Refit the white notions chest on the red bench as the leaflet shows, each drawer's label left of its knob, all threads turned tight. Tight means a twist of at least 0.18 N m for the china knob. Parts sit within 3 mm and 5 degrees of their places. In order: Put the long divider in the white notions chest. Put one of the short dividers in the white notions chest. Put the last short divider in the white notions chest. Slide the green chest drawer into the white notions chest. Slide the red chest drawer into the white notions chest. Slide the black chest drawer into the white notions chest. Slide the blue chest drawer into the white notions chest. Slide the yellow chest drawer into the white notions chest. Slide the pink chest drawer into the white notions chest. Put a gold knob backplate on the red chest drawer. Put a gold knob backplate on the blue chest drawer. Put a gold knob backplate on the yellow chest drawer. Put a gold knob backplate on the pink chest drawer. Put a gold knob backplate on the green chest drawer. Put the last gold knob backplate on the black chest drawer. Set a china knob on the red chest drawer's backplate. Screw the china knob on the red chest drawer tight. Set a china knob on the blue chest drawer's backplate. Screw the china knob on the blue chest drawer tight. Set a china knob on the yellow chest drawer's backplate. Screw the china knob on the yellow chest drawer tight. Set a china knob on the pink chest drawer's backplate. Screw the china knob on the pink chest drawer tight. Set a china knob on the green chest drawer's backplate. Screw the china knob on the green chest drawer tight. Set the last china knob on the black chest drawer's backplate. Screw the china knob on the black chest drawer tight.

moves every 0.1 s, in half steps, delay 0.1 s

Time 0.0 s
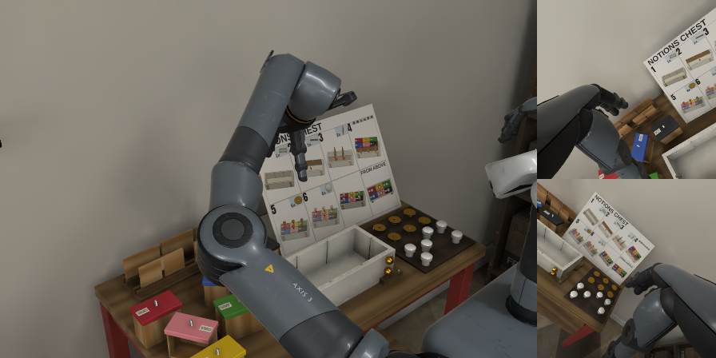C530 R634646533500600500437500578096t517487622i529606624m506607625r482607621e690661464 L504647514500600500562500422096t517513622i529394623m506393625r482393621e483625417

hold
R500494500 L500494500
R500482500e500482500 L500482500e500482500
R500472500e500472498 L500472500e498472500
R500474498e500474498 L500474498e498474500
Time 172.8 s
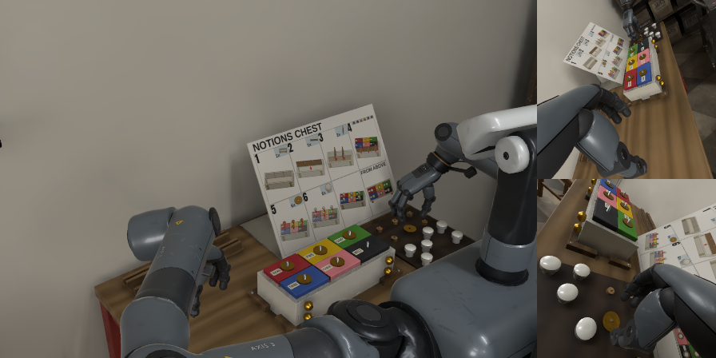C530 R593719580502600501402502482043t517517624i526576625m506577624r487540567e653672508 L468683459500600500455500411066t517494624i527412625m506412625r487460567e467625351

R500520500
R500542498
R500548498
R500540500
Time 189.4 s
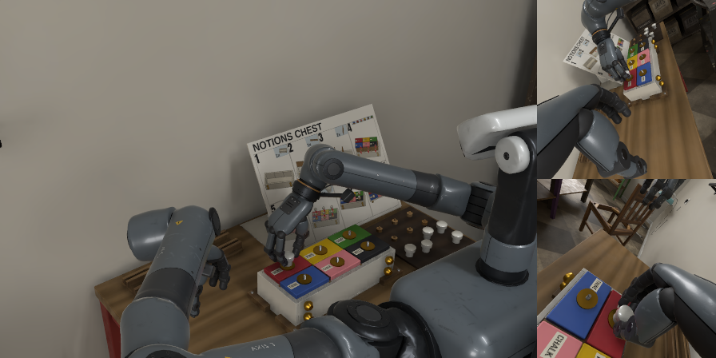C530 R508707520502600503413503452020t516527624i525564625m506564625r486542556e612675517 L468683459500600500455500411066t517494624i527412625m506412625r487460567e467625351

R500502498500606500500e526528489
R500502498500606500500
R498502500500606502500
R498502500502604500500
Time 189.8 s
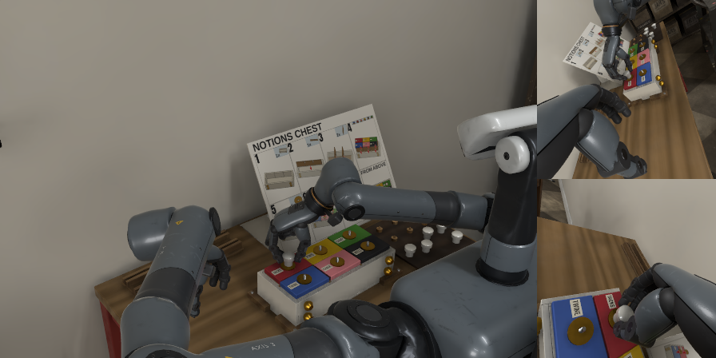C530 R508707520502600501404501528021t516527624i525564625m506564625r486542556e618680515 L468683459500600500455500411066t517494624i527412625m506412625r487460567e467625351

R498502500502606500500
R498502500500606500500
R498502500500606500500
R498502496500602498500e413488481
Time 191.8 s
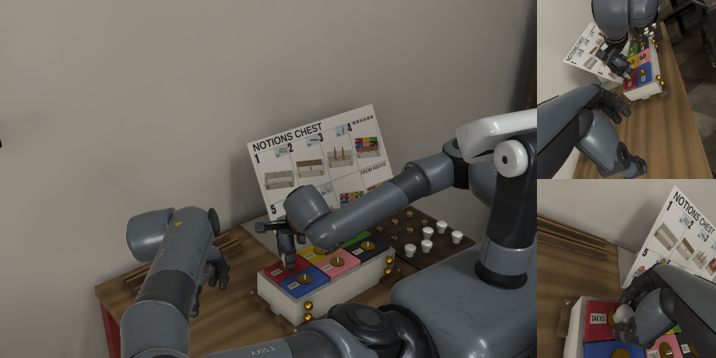C530 R508706520501600502480498598027t517525624i525568625m506568624r487542556e599649520 L468683459500600500455500411066t517494624i527412625m506412625r487460567e467626351

R500498502500398502500r500499505e584490509
R500498500500398502500r500498506
R502498500500404502500r500498506
R502498502500410502500r500499505
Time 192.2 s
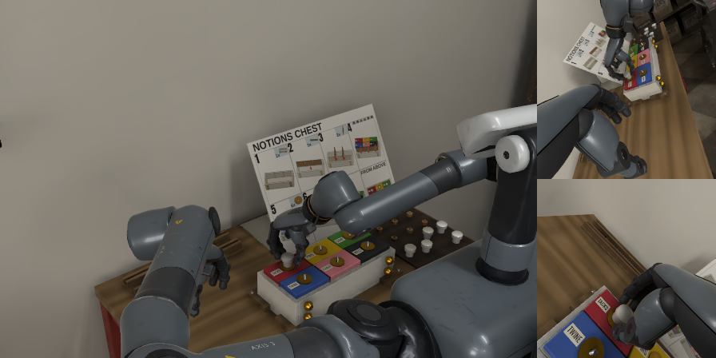C530 R508706520501600502417500556030t517523624i526570625m506570625r487541561e617646522 L468683459500600500455500411066t517494624i527412625m506412625r487460567e467625351

R500498504500416500500r500500504
R498500504498418500500
R498498504498420500500
R498496502500418500500e472526501
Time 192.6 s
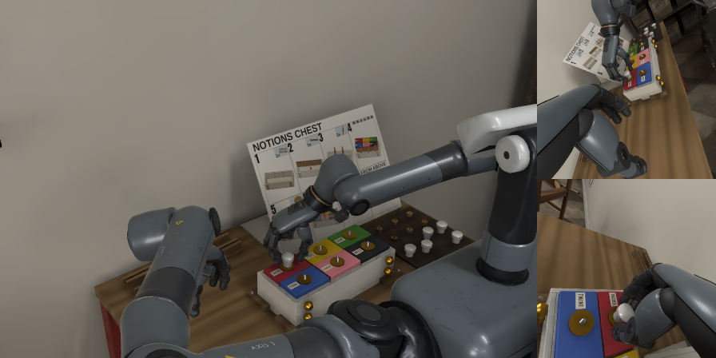C530 R509706521501600502400501495030t517523624i526570625m506570625r487540566e620642521 L468683459500600500455500411066t517494624i527412625m506412625r487460567e467625351

R500498498500412500500
R502500498500406500500
R500500500500402500500
R500500500500398498500 L500500500
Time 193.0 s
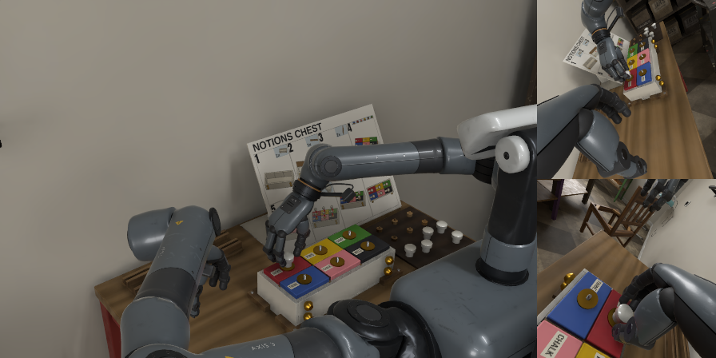C530 R508706521500600503424502435030t517523624i526570625m506570625r487540566e611649522 L468683459500600500455500411066t517494624i527412625m506412625r487460567e467625351

R500500500500396498500
R500500498500416498500
R502500498500456498500
R502500500
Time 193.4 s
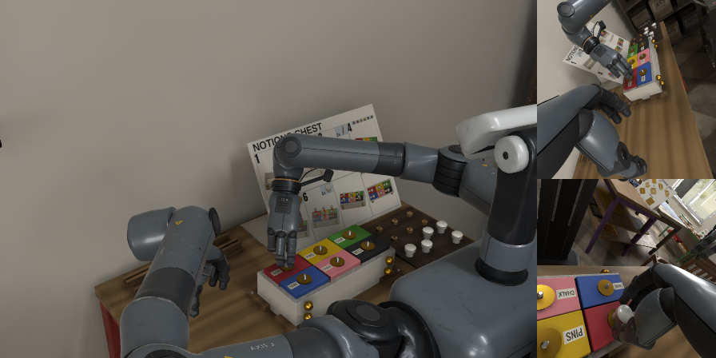C530 R508706521499600502485502401030t517523624i526570625m506570625r487540566e591653517 L468683459500600500455500411066t517494624i527412625m506412625r487460567e467625351

hold
hold
hold
Rt500503500i500497500m500498500
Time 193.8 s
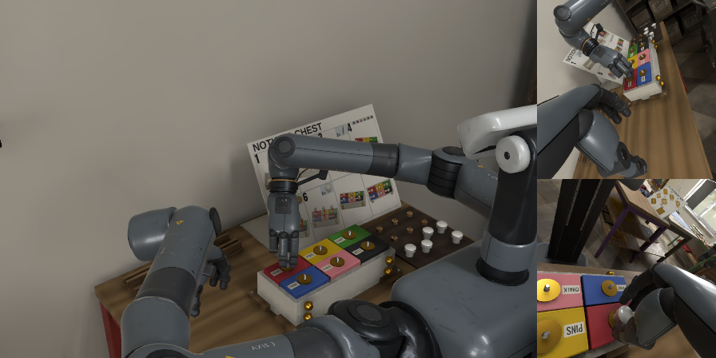C530 R509705521500600502490502400030t517523624i526570625m506570625r487540566e589653516 L469683459500600500455500411066t517494624i527412625m506412625r487460567e467625351

Rt500506500i499494500m500495500
hold
Rt500505500i499494500m500495500
Rt500503499i500497499m500499499
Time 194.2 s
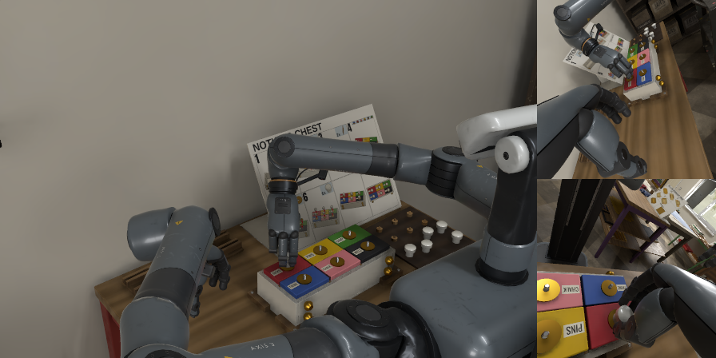C530 R508705521500600502490502400023t517527624i525566625m506566625r487540566e589653516 L468683459500600500455500411066t517494624i527412625m506412625r487460567e467625351

Rt501507498i500496499m500498499r500500498
R500500502500504500500t501509497i500496498m500497498r500500497e502490502
R500500502500526500500t501509498i500495499m500496499
R500500500500552500500r500500497
R500500500500578500500r500500497
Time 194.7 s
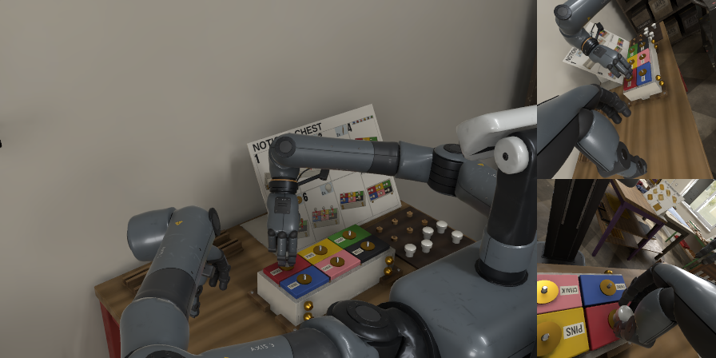C530 R508706521500600502482502402021t516528623i525565625m506566624r487540564e591652517 L468683459500600500455500411066t517494624i527412625m506412625r487460567e467625351

R500500500500596500500e597486523
R502502500500600502500r500500497
R500502500500596502500
R500502502500592500500
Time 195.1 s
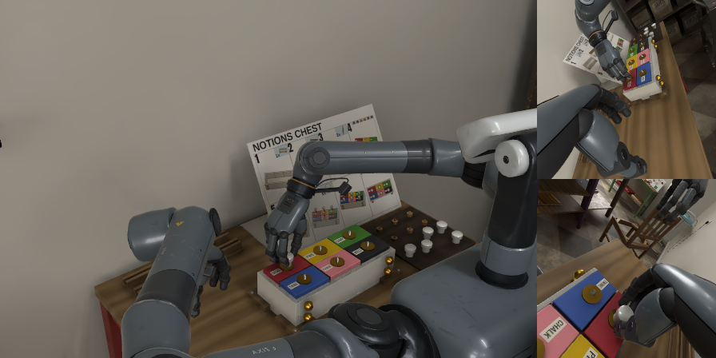C530 R508706521501600502425502434021t516528623i525565625m506566625r487540561e609650521 L468683459500600500455500411066t517494624i527412625m506412625r487460567e467626351

R500502502500586500500r500501498
R500502500500580502500e532486499
R500502500500580502500
R500500500500580502500r500501499
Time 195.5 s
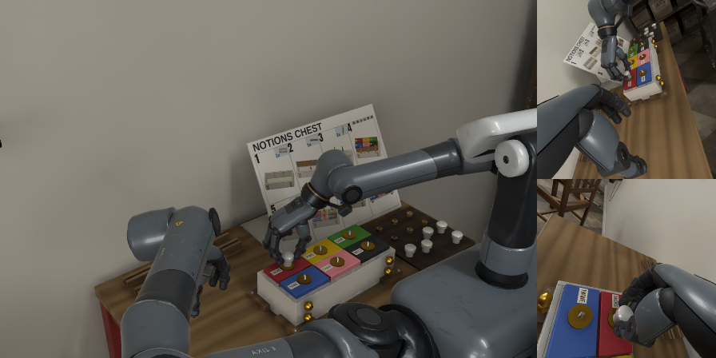C530 R508705521501600502400501493021t516528624i525565625m506566625r487541558e620644521 L468683459500600500455500411066t517494624i527412625m506412625r487460567e467626351

R498500500500586500500
R498502500500596500500
R498500500500604500500
R498500502500606500500
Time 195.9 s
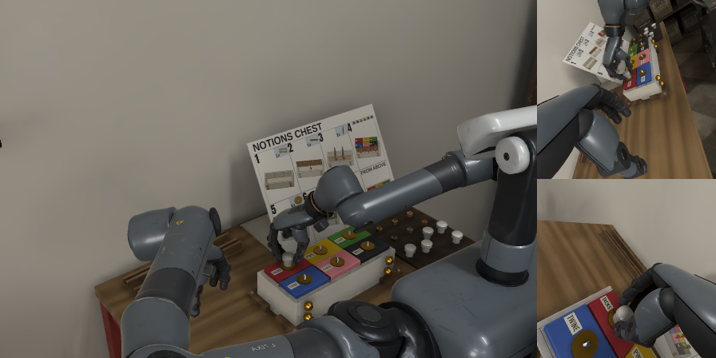C530 R508705521500600502416499555021t516528624i525565625m506566625r487542557e617648522 L469683459500600500455500411066t517494624i527412625m506412625r487460567e467625351

R498500502502606500500
R498500502502606498500e406514483
R498502502500606498500e401506475
R500504500500606498500e403470471
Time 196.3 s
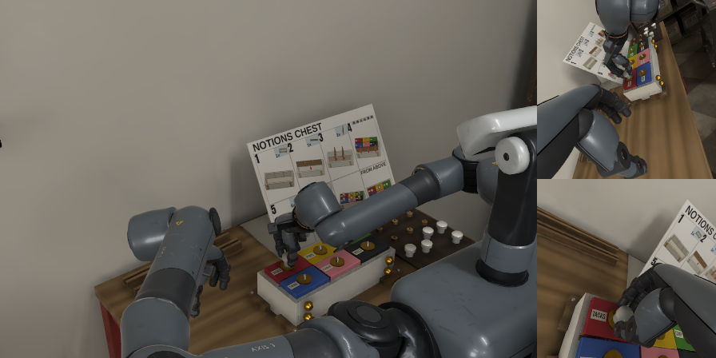C530 R508705521499600502481498598021t516528624i525564625m506565625r487542557e600653520 L468683459500600500455500411066t517494624i527412625m506412625r487460567e467625351

R500502498500582498500e427454474
R500502498500540496500
Rt503509498r500501499
hold
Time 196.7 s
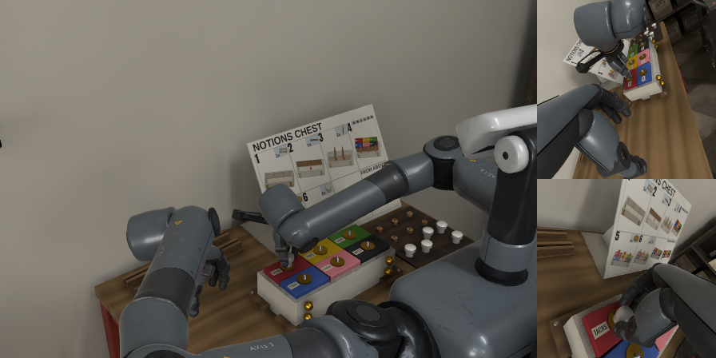C530 R507705521500600502537498593021t516528624i525564625m506566625r487542557e586647515 L468683459500600500455500411066t517494624i527412625m506412625r487460567e467625351

hold
R500502500500492500500t501504499i500498499m500498499e504488502 Le500502500
R500500500500482500500t499500500i500499500m500501500r500499501e512472504
R500500500498460500500t499499500i500501500e530464511
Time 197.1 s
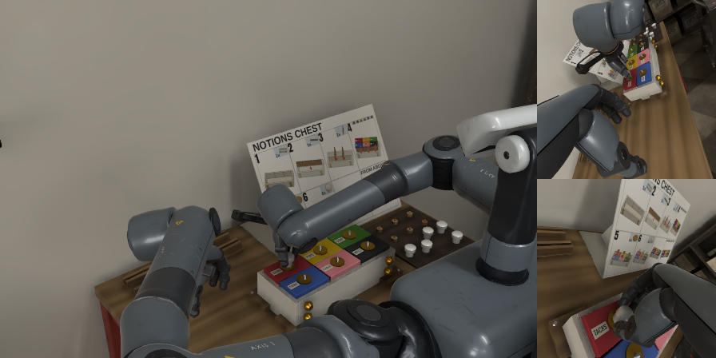C530 R507705521500600503536498593021t517528624i525565625m506565625r486543556e586646515 L468683459500600500455500411066t517494624i527412625m506412625r487460567e467625351

R500500500498436500500t499498500i500501500m500502500
R502500500500418500500t500498500i500502500m500502500
R504500500500404500500t500497500i500503500m500503500
R502500500500398500500i500503500
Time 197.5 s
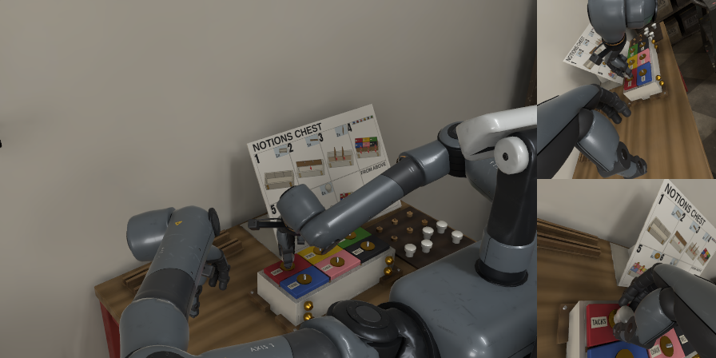C530 R507705521500600502492498600025t516525624i525566625m506568625r487542557e595641519 L468683459500600500455500411066t517494624i527412625m506412625r487460567e467625351

R502500500500398500500t500499500i500503500r500500501
R502500500500398500500r500499505e580488507
R500498500500400500500r500499505
R500496502498408502500t501501500r500499506
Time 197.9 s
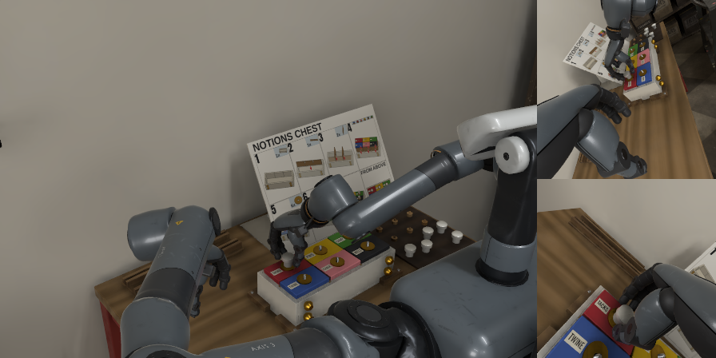C530 R508706521501600502425499566030t516523624i526570625m506570625r487542559e613639521 L468683459500600500455500411066t517494624i527412625m506412625r487460567e467625351

R500498502498418502500r500499505
R500498502500426500500
R500498504500430500500r500500502
R498498502500430500500r500500501
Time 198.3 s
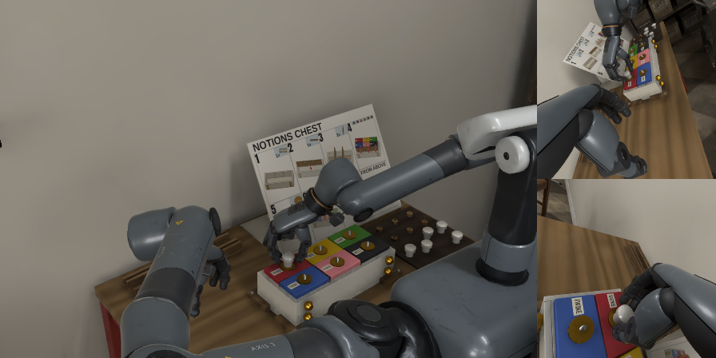C530 R508706521501600503400500508030t517524624i526570625m506570625r487540565e619635521 L468683459500600500455500411066t517494624i527412625m506412625r487460567e467625351

R498496502500426500500e480556507
R500498500498416500500e472586507
R504500502498408500500
R502500500500400500500
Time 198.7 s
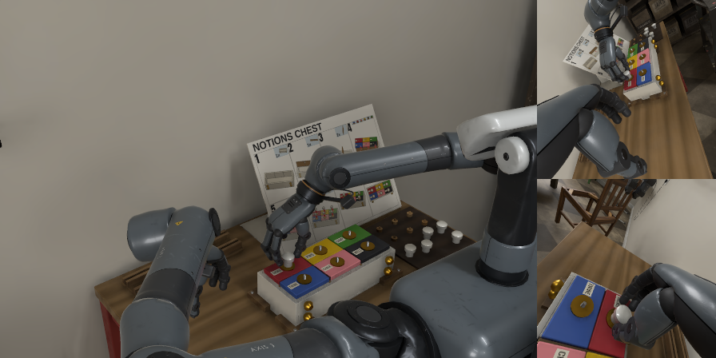C530 R508705521500600503412501453030t517524624i526570625m506570625r487540566e614645522 L468683459500600500455500411066t517494624i527412625m506412625r487460567e467625351

R500500498500398500500
R498500498500398498500
R500500500502410498500e405502471
R500500500502448498500
